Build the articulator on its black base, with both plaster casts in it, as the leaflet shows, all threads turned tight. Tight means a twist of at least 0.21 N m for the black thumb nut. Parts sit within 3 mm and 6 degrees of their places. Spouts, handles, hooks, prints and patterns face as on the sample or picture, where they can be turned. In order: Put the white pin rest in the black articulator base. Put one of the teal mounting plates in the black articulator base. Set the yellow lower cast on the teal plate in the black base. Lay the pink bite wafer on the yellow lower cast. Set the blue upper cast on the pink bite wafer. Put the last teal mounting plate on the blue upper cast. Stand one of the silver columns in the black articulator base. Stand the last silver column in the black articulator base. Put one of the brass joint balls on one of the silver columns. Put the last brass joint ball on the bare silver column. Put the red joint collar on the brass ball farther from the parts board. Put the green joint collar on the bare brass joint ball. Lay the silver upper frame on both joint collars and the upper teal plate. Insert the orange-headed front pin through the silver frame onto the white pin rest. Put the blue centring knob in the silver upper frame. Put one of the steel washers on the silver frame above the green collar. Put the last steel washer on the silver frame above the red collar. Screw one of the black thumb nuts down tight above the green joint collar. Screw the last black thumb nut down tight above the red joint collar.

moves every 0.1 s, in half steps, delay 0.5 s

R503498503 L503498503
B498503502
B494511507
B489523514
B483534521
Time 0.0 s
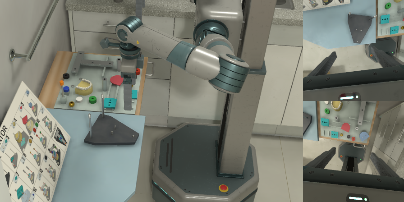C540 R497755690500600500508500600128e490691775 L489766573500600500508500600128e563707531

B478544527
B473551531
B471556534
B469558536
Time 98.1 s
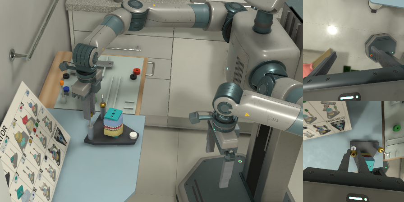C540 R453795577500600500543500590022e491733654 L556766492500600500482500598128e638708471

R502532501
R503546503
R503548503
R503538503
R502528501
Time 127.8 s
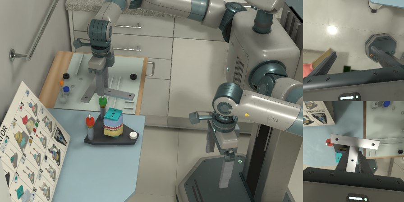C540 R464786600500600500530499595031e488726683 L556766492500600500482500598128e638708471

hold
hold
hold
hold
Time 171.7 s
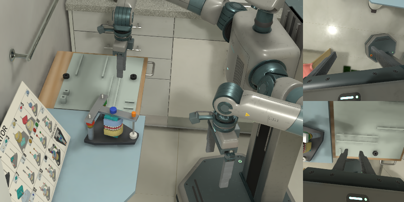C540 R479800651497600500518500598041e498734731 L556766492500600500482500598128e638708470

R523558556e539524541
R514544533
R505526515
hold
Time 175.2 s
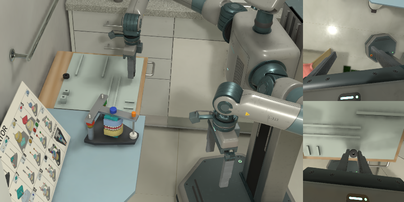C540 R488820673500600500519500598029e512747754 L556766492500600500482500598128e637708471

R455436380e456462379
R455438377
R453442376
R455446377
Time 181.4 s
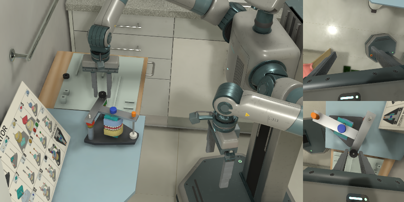C540 R462794606501600500400501507036e495707682 L556766492500600500482500598128e638708471

R500498503500370500500
R503500503498368499500e486532507
R502498501498366499500
R502498501500366500500
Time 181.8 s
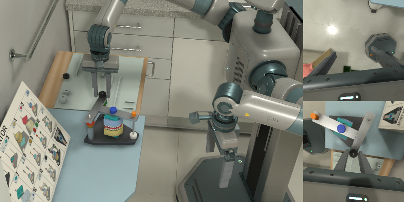C540 R462794606500600500400500502036e495707683 L556766492500600500482500598128e638708471

R502498501499366502500
R502498501499366502500
R502498504498366499500
R502498504500368500500
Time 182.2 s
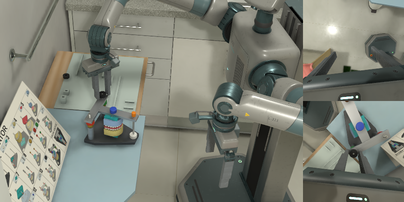C540 R462794606501600500423501436036e492712685 L555766492500600500482500598128e638708471

R502500504500368500500e493524502
R502498501500366500500
R502498501498366499500
R502498501498366499500
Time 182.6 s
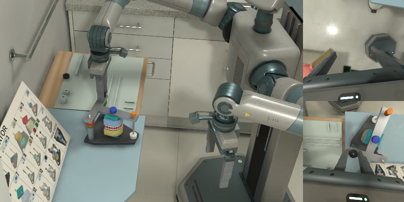C540 R462794606500600500491500400036e490717686 L556766492500600500482500598128e638708470

R503500503498368499500
R503500503500366500500
R502498501499366502500e496518499
R502498501500366500500
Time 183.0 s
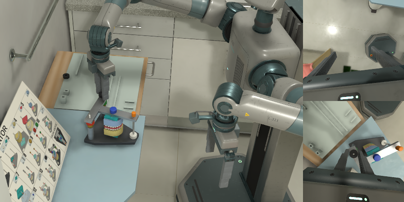C540 R462794606500600501564500423036e489722687 L556766492500600500482500598128e638708470

R500498503498368499500
R502498504500368500500
R502498504498366499500
R503498503500366500500
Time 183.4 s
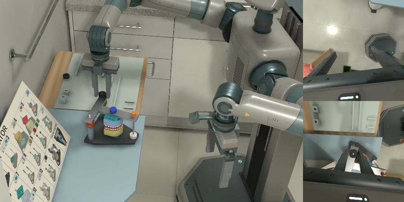C540 R462794606501600500600499491036e488726687 L555766492500600500482500598128e638708470

R502498501500366500500e498512496
R502498501500366500500
R502498501500366500500
R502498501498368499500
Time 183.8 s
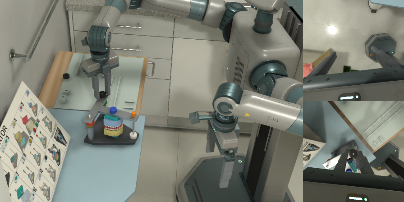C540 R462794606501600500577499564036e487729687 L556766492500600500482500598128e638708470

R503498503498374499500
R502500504500410500500
R500498503499452502500
hold
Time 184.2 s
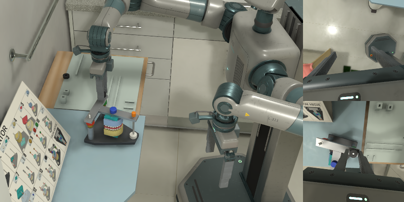C540 R462794606500600500509500600036e487731687 L556766492500600500482500598128e638708471

hold
R503498503
hold
R503498503500500500464
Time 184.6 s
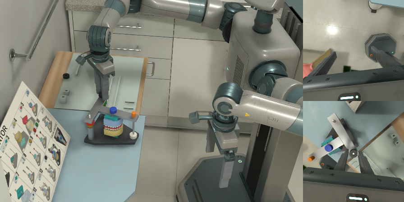C540 R462794606501600500441500581036e486734687 L555766492500600500482500598128e638708471

hold
hold
hold
R502498501500526500500
R502498501500570500500
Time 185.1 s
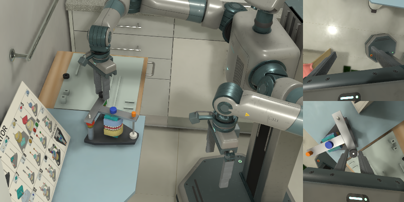C540 R462794606500600500436500577036e486734688 L556766492500600500482500598128e638708471

R502498501500610500500e503484497
R500498503500632500500
R500498503500638500500
R500498503500642500500
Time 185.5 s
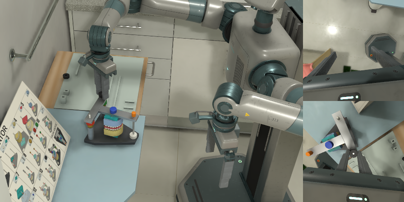C540 R462794606500600500436500577029e486734688 L556766492500600500482500598128e638708471

R500498503500642500500
R502498504501642498500
R502498504501642498500
R502498504501642498500e504480493
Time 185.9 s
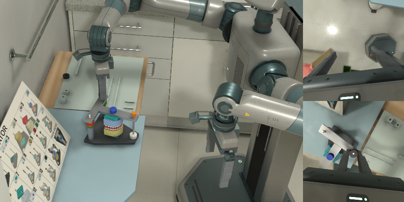C540 R462794606500600500492500600029e487732688 L556766492500600500482500598128e638708471

R502498504501642498500
R502498504501642498500
R502498504501642498500
R502498504501642498500e506474490
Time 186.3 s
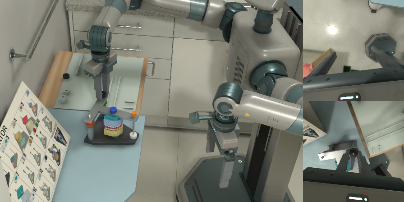C540 R462794606500600500568500573029e487730688 L556766492500600500482500598128e638707471

R502498504501642498500
R502498504501642498500
R503498505501642498500
R505498504501640498500
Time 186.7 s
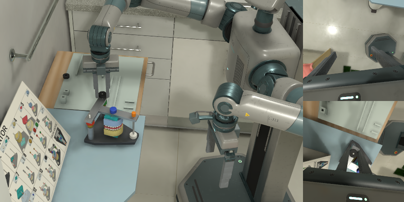C540 R462794606500600499600500499029e488727688 L556766492500600500482500598128e638707471

R505498504501640498500
R503498503501642498500
R503498503500642500500
R503498503500642500500e510470488
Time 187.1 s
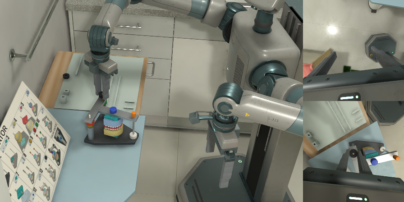C540 R462794606500600500566500425029e489722687 L556766492500600500482500598128e638707471

R503498503500642500500
R503498503500642500500
R503498503500642500500
R503498503500640500500
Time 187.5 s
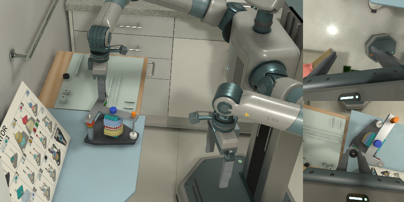C540 R462794606500600500490500401029e490718686 L555766492500600500482500598128e638707471

R503498503500622500500
R503498503500586500500
R503498503500550500510
R503498503500522500507
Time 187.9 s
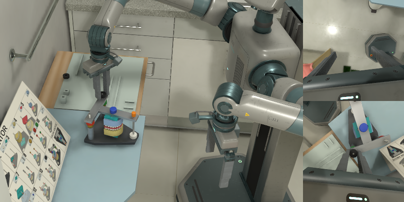C540 R462794606500600500419500441029e492713685 L556766492500600500482500598128e638708471

hold
hold
R500498503500476500500
R502498501500434500500e493514499
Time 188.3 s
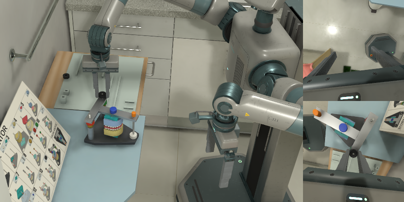C540 R462794606500600500400500503031e494708683 L556766492500600500482500598128e638708471

R502498501500396500500
R500498503500374500500
R500500503500368500500
R500500503500366500500
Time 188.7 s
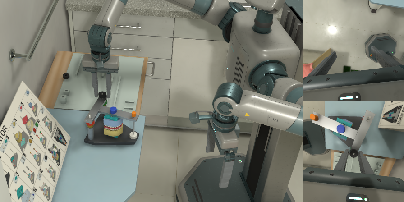C540 R462794606500600500400500508036e494707683 L556766492500600500482500598128e638708471

R503500503498366499500
R503498503498368499500
R502498501498368499500
R502498501499368502500
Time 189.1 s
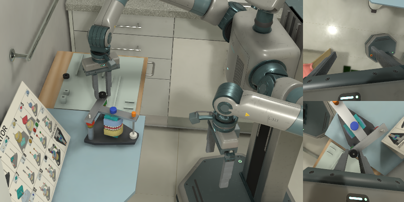C540 R462794606500600500412500452036e493710684 L556766492500600500482500598128e638707470

R502498501499366502500e493524502
R503498503499366502500
R503498503500366500500
R503500503500366500500
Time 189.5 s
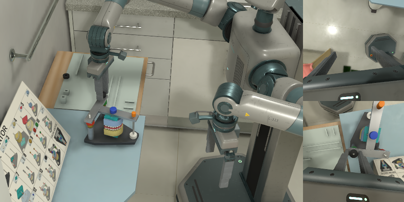C540 R462794606501600500472500404036e491716686 L556766492500600500482500598128e638707470

R500498503500366500500
R500498503498366499500
R500498503498368499500e494522498
R502498501500368500500
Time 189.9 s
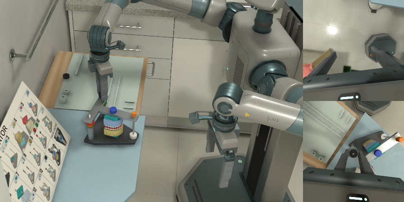C540 R462794606500600500548500412036e489720687 L556766492500600500482500598128e638708470

R503500503500366500500
R503498503500366500500
R502498504500366500500
R502498501498368499500
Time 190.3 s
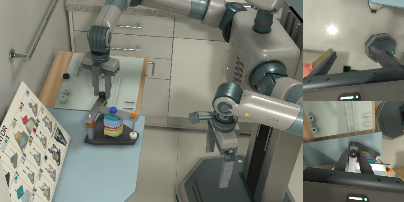C540 R462794606500600500596500472036e488725687 L556766492500600500482500598128e638708470

R502500501498366499500e497516497
R502498501500366500500
R503498503499366502500
R503498503500366500500
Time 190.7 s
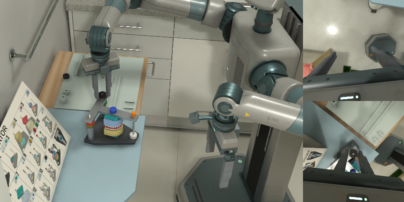C540 R462794606500600500588499548036e487728687 L556766492500600500482500598128e638708470

R502498504500368500500
R500498503500368500500
R500498503500390500500
R502498501500432500500
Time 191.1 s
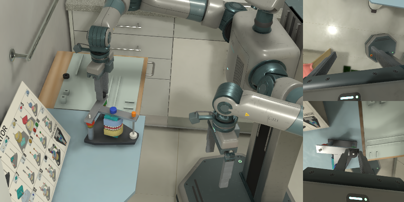C540 R462794606500600500528500596036e487731687 L556766492500600500482500598128e638707470

R502498501500470500500
hold
hold
hold
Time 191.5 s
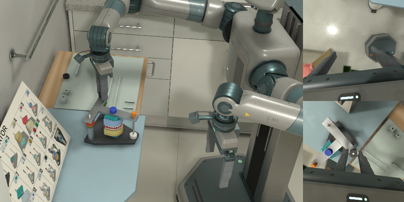C540 R462794606500600500453500588036e486734687 L556766492500600500482500598128e638707470

R502498504500500500464
hold
hold
hold
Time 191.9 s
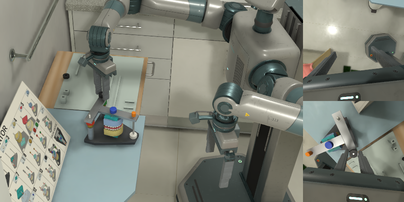C540 R462794606501600500435500576036e486735687 L556766492500600500482500598128e638707470

R503498503500508500500
R503498503500546500500e503488500
R503500503500592500500
R503500503500624500500
R503500503500638500500
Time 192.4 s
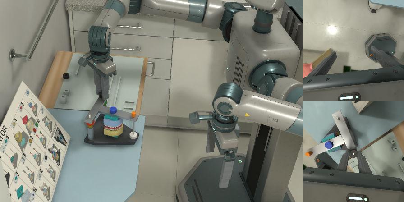C540 R462794606501600500435500576028e486735687 L556766492500600500482500598128e638707470

R503500503500642500500
R503500503500642500500
R503500503500642500500
R502500504500642500500
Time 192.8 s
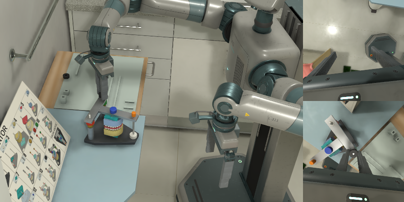C540 R462794606501600500462500593028e486733687 L556766492500600500482500598128e638708471

R502500504502642501500e504480495
R502500504502642501500
R503500503502642501500
R503500503500642500500
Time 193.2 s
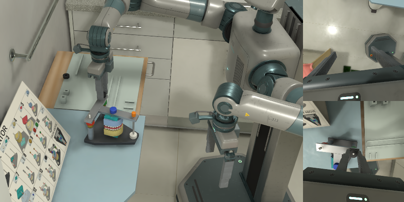C540 R462794606501600500542500591028e487731688 L556766492500600500482500598128e638708471

R503500503500640500500e505478494
R503500503500640500500
R503500503500642500500
R503500503500642500500
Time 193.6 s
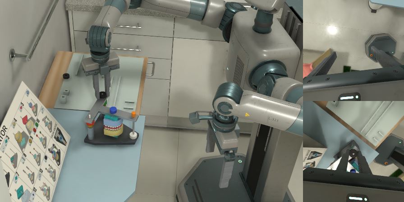C540 R462794606500600500596500530028e487728688 L556766492500600500482500598128e638707471

R503500503501642498500
R503500503501642498500
R503500503501642498500e508474488
R503500503500642500500
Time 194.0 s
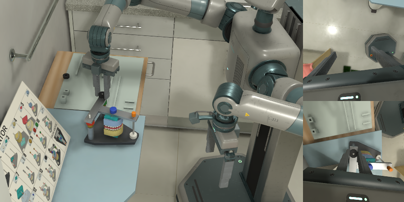C540 R462794606500600500586500450028e488724687 L556767492500600500482500598128e638708470

R503500503500642500500
R503500503500642500500
R503500503501640498500
R503500503501640498500e511468483
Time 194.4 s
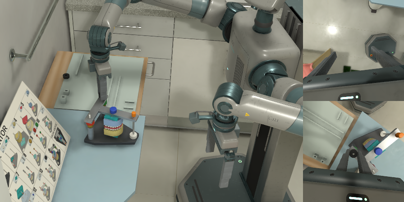C540 R462795606500600500521500402028e489721687 L556766492500600500482500598128e638708471

R503500503501642498500
R503500503501636498500
R503500503501606498500
R503498503501568498510
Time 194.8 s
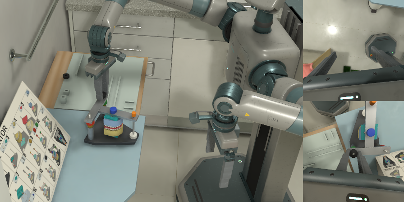C540 R462795606500600500441500419028e491716686 L556766492500600500482500598128e638707471

R503498503501534498508
R500498503
hold
R500498503500492500500
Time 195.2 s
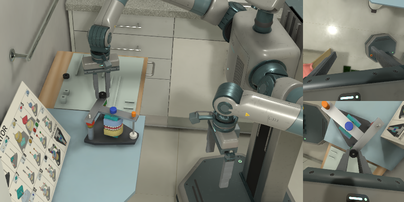C540 R462795606500600499401500487028e493710684 L556766492500600500482500598128e637707470

R503498503500456500500
R503498503499414502500
R503498503499382502500
R500498503500370500500
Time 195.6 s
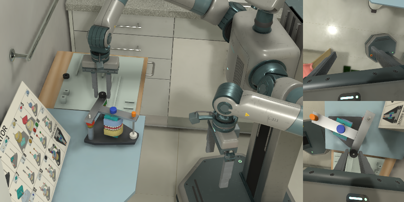C540 R462795606501600500400501509036e494708683 L556766492500600500482500598128e637707470

R500498503500368500500
R500500503500366500500
R503498503500366500500
R502498501500366500500
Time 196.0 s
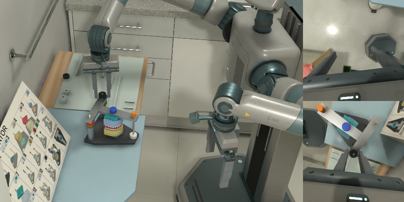C540 R462795606500600500402500479036e493709683 L556766492500600500482500598128e638707470

R502498501500368500500e493524502
R502500501498368499500
R502498504498366499500
R503498503497366500500
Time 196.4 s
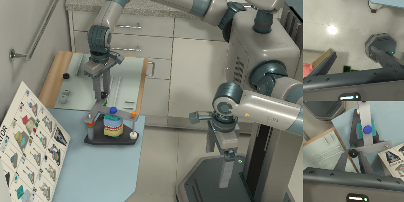C540 R462795606500600500445500416036e491715685 L556766492500600500482500598128e638707470

R503498503499366502500
R502498501499366502500
R502498501500366500500
R500500503500368500500e495518496
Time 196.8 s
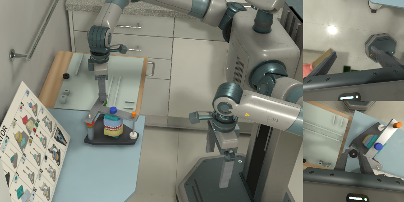C540 R462795606501600500520500402036e490719686 L556766492500600500482500598128e638707470

R502498501500368500500
R502500504500368500500
R503498503500366500500
R500498503498366499500
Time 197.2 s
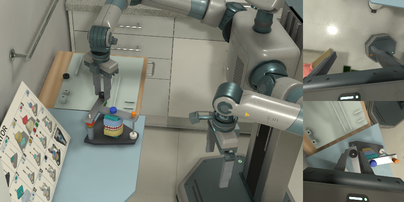C540 R462795606500600500584500445036e488724687 L556766492500600500482500598128e638707470

R502498501500366500500
R502498501500366500500
R502498501500366500500
R503498503500366500500e497514495
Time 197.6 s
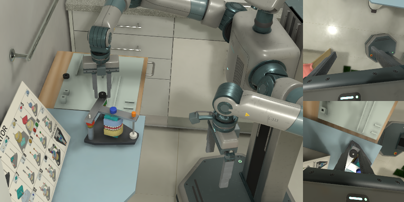C540 R462795606500600500598500520036e488727687 L556766492500600500482500598128e638708471

R502500504500368500500
R502498504500368500500
R500498503500366500500
R502498501500374500500
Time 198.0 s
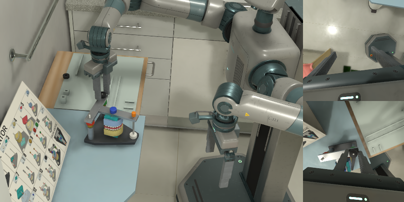C540 R462795606500600500555500584036e487731688 L555766492500600500482500598128e638708471

R502498501500410500500
R503498503500452500500
hold
hold
